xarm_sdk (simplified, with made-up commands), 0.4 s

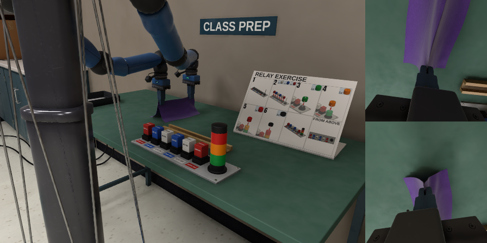R 694 -307 89, 0 0 -100, -69 -72 0, 3. L 544 -166 90, 0 0 -100, -69 -73 0, 2. Base. Camera -800 -412 436, 94 10 -31, 10 -99 1
right.set_servo_cartesian([693.9, -307.3, 89.2, -179.9, 0.1, -43.6])
right.set_gripper_position(23)
left.set_servo_cartesian([544.1, -166.1, 89.9, -180.0, -0.2, -43.5])
left.set_gripper_position(22)
base.move(0.0, 0.0, 0.0)

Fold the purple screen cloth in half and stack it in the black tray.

right.set_servo_cartesian([693.7, -307.1, 129.2, -179.9, 0.1, -43.6])
right.set_gripper_position(35)
left.set_servo_cartesian([544.0, -165.9, 129.1, -180.0, -0.3, -43.5])
base.move(0.1, 0.2, 0.0)
